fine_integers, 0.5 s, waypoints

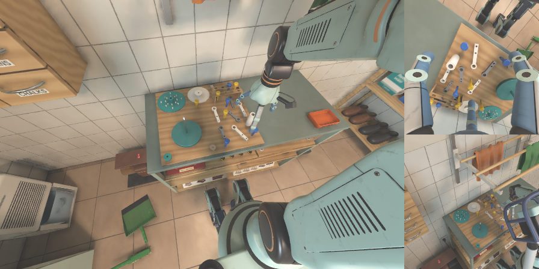R 334 -90 174, 0 0 -100, 0 100 0, 142, tips 0 -82 147, 71 41 147, -71 41 147. Base. Camera 53 194 596, 48 -12 -87, -25 -97 0
33390,-8966,17395,0,31415,-1,14210,0,-8182,14668,7072,4076,14674,-7072,4075,14674,0,0,0

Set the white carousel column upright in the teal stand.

34168,-9729,16671,-4,31417,-5,11550,0,-6585,14607,5468,3156,14627,-5468,3156,14627,-5,-22,-4
